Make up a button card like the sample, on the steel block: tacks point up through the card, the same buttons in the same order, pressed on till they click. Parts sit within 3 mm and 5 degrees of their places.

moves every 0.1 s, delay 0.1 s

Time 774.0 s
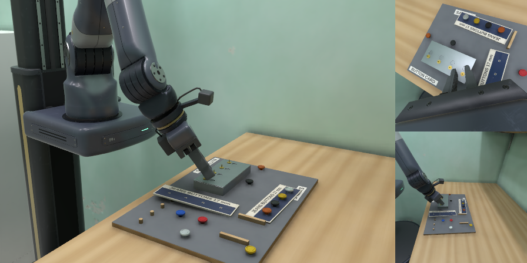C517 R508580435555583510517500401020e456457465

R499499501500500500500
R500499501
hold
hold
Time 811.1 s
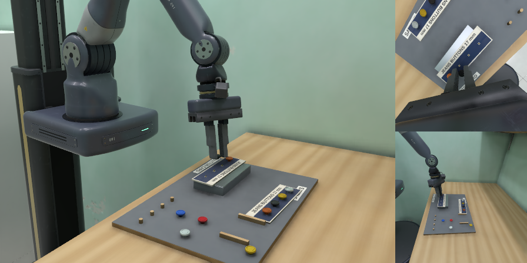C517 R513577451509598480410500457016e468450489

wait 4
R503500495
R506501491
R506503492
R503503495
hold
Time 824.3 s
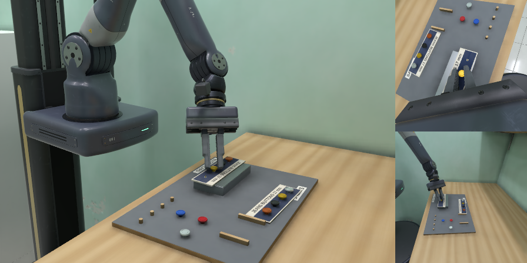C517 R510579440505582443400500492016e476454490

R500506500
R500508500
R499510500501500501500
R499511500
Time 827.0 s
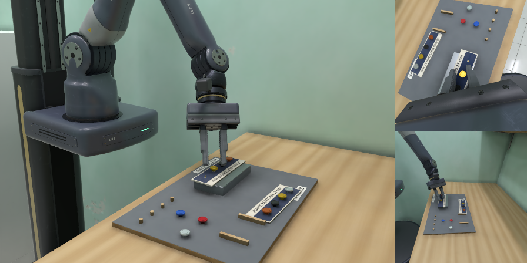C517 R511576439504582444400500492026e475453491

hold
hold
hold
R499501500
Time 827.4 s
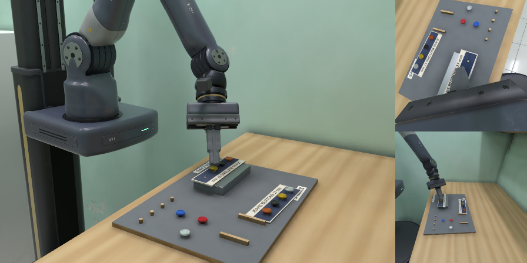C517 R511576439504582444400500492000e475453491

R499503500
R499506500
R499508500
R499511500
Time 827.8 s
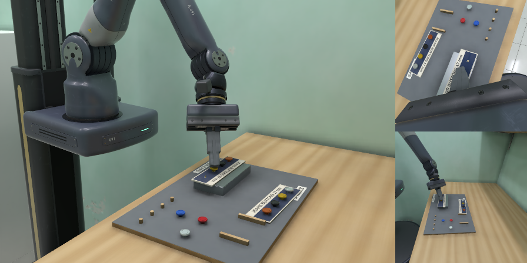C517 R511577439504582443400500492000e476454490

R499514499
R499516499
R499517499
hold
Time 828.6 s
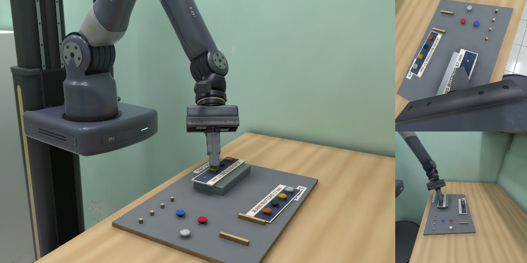C517 R511578439505581442400500492000e477454490

R499500499
R499497499
R499496499
R499496500
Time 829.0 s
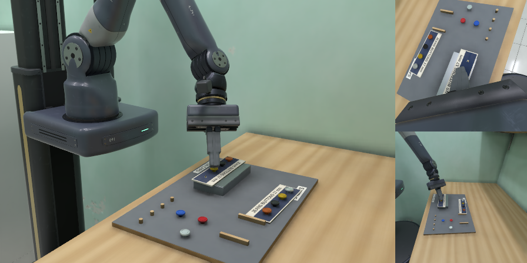C517 R511577439504582443400500492000e475454490

hold
hold
hold
R497496490500502500528
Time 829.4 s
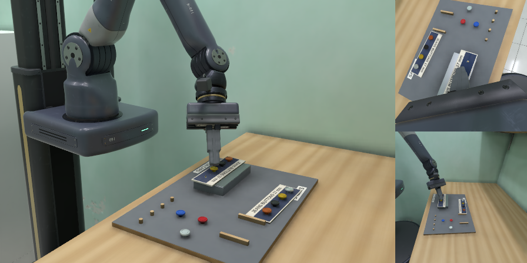C517 R511576439504582444400500492000e474453491

R494493477500503500500
R491491466500505499500
R488490458500507499500
R487492453500508500500
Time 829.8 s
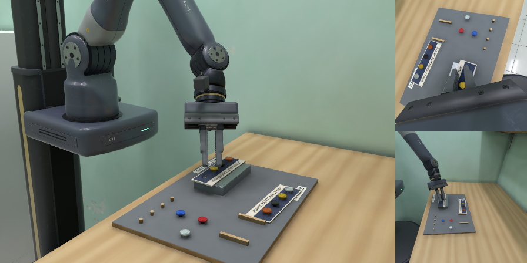C517 R508574430502583444400500497021e472453487

R487496450501508500500
R487502451500508500500
R487507453500508500500
R489511459500507500500
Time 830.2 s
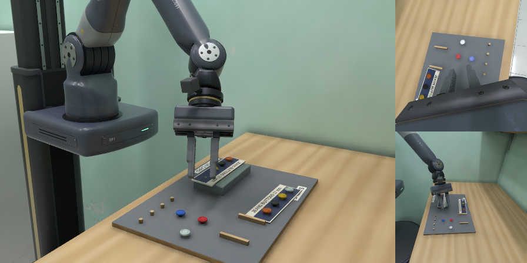C517 R502572409495583445400500509028e469456477

R490513466500506500500
R492513474500504500500
R494512480499503500500
R495508486499503500500
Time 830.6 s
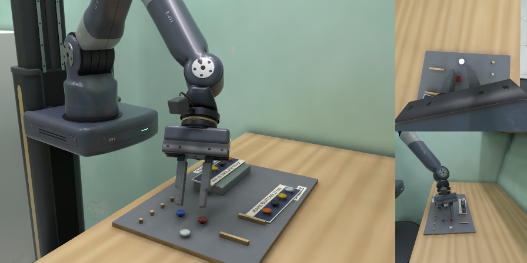C517 R498578394490584446402500518028e470463466

R497505491
R498502496500501500500
hold
hold
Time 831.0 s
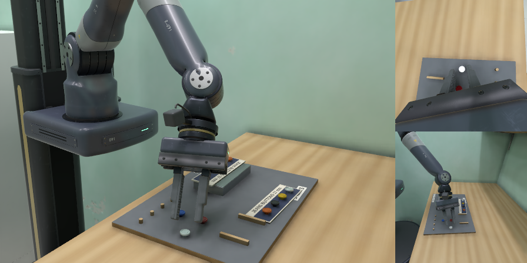C517 R497581389488583446402500521028e471466463

hold
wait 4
R499504497
R498509494
R497510494
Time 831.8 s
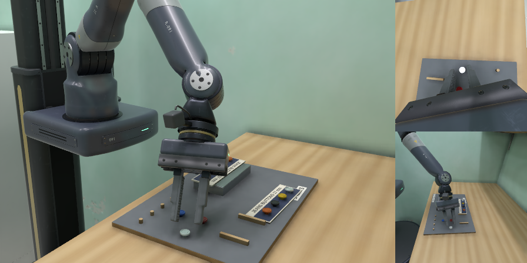C517 R496582388488583446402500521028e471467462

R498508495
hold
hold
hold
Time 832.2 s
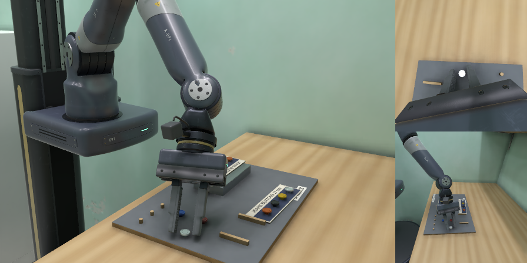C517 R496585386488583446402500521028e471470460

R499500501500500500472
hold
hold
hold
hold
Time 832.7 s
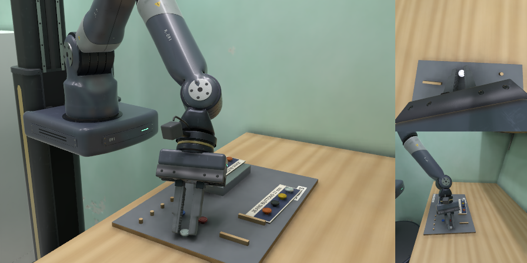C517 R496585387488583446402499521016e471470460

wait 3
R501489506500499500500
R502479514500497500500
R503475526500496500500
R505478537500495500500
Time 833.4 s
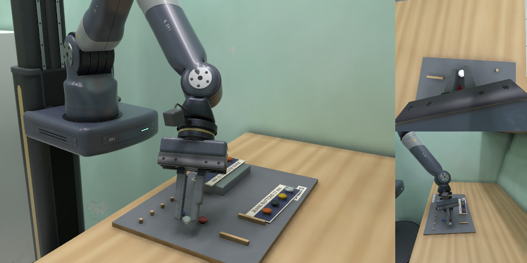C517 R497580391489583446402500518016e470466463

R507486546500494500500
R507495551500494500500
R507499553500493500500
R507500550501493500500
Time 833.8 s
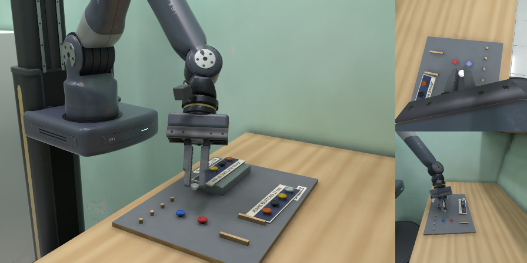C517 R500575411495583444400500509016e469457475

R506500546501494500500
R505500540501495500500
R504501533500495500500
R503501526500496500500
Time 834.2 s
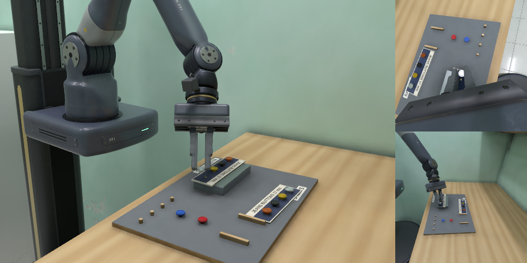C517 R504575430500583444400500500016e470452485

R502503516
R501505509
hold
hold
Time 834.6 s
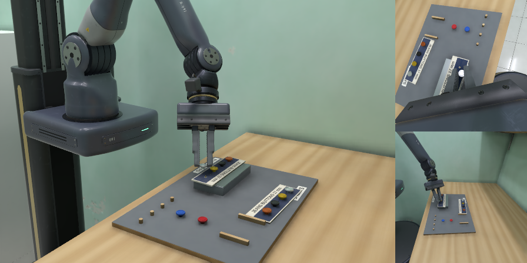C517 R505576437501583444400499498016e472452489

hold
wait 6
R501500494
R503501488
R503502488
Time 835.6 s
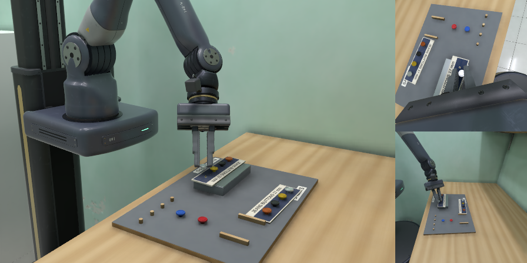C517 R505576436501583445400499498016e472452488

R501503493
hold
R500500499
hold
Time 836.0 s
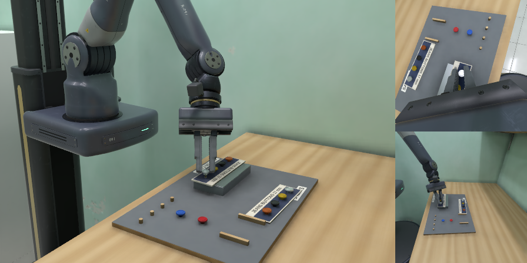C517 R506578432501583445400499498016e473454486

hold
hold
R499501500
R499502500
R499503500
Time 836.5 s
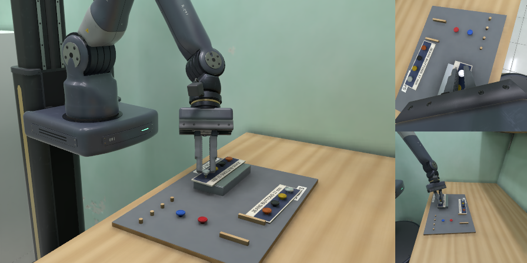C517 R506578432501583445400499498016e473454486

R499503501
R499502500
R499500500
hold
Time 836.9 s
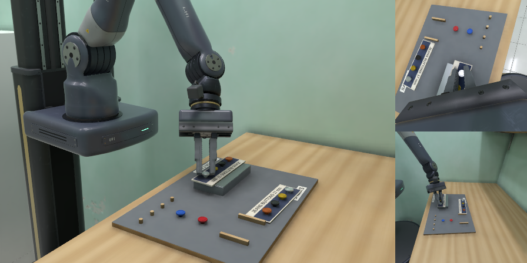C517 R506579432501583444400499498016e474455485

hold
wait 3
R499503500
R499506500
R499508500
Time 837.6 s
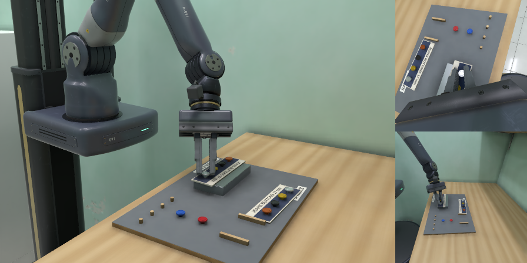C517 R506579432501583444400500498016e474455485

R499510500
R499511500
R499510500
hold
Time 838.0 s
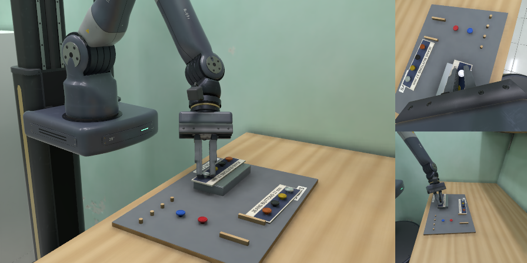C517 R506580432501582443400500498016e475455485

hold
R499507500
R499503500
R499501500
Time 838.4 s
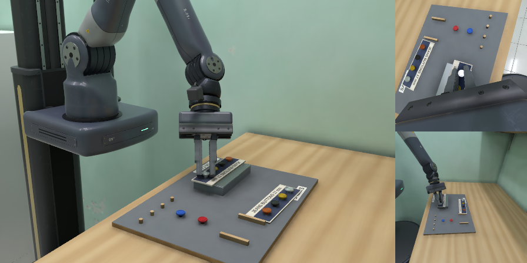C517 R506580432501583444400500498016e475455485

R499499500501500500511
hold
hold
hold
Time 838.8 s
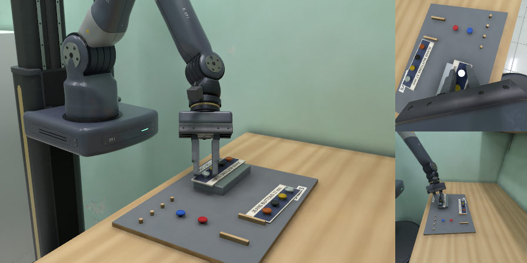C517 R506579432501583445400500498027e474455485

hold
hold
R499496500
R499492500
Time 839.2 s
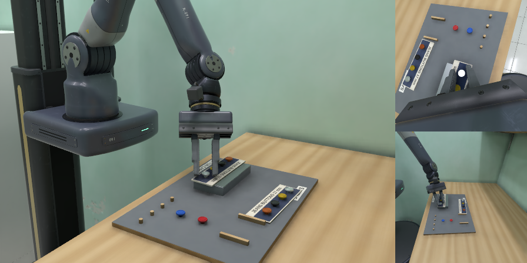C517 R506579432501583445400500498027e474455485

R500492499
R500494498
hold
hold
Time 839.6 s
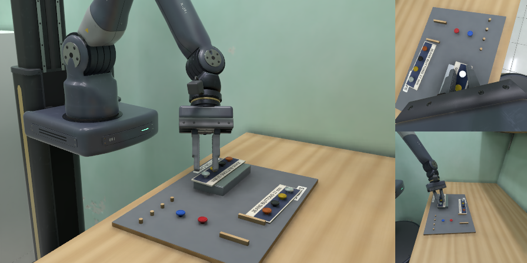C517 R506576431501583445400500498027e472453486

hold
R499499500500500500474
hold
hold
hold
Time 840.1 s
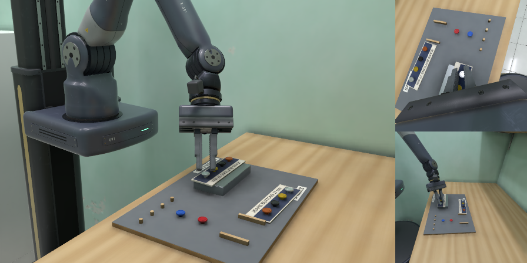C517 R506576431501583445400499498012e472453486

hold
hold
R500501500
R500504500
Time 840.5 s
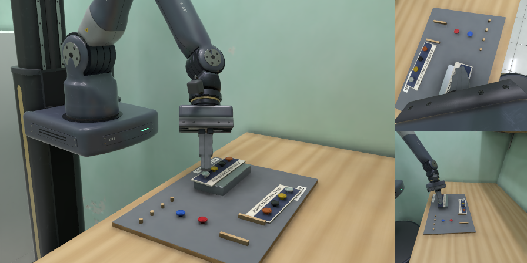C517 R506576431501583445400499498000e472453486

R499506500
R499508500
R499510500
R498514500
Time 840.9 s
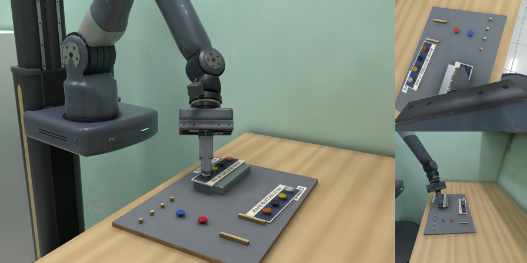C517 R506578431501583444400500498000e473454486

R498515500
R498516500
R499517501
hold
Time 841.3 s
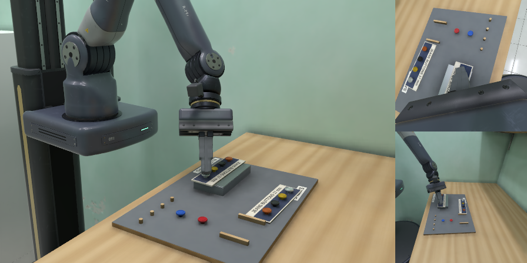C517 R506578431502582443400500498000e474454485

R499515500
R499510500
R499505500
R499500500
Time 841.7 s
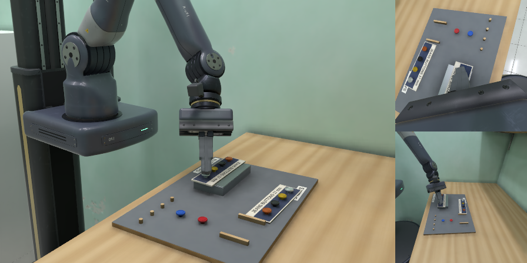C517 R506578431501582443400500498000e474454486

R499497500
R499495500
hold
R499498500
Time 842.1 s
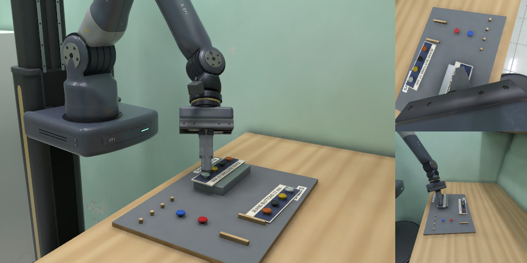C517 R506577431501583444400499498000e473453486

hold
hold
hold
R501499502503503500540
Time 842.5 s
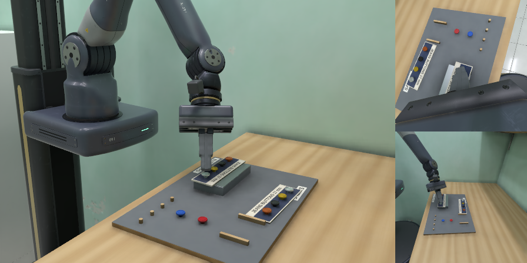C517 R506576431501583445400499498000e472453486

R502499505506506500540
R503499507509509500540
R504500509512511499540
R505501510513512498540
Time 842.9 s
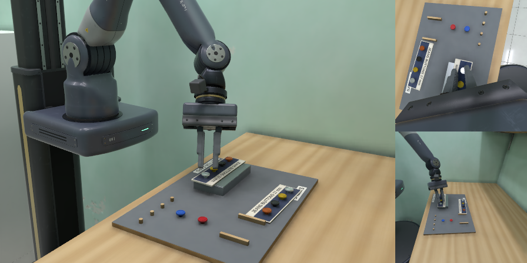C517 R507576434496589454400499508023e472453486

R506501511513513498500
R506501511513513498500
R505501510514513498500
R505501510514513498500
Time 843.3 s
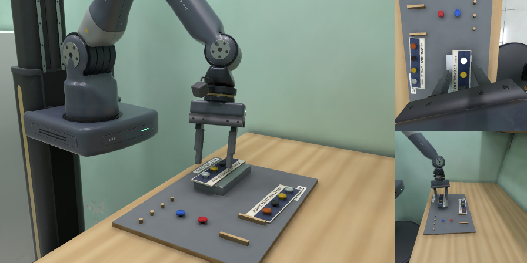C517 R510576438492596473404499527058e472454485

R505500510513512497500
R505499510512511497500
R505500509510510498500
R504500507509509499500
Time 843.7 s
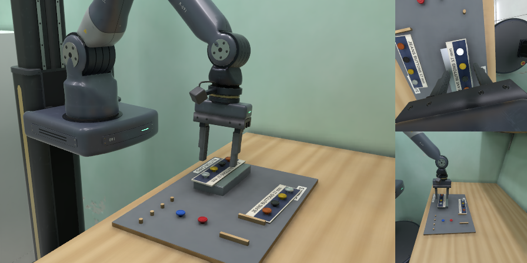C517 R512577443493600493410496543058e472455482

R503500505507507499500
R501502503504504499500
R500504502502503500500
hold
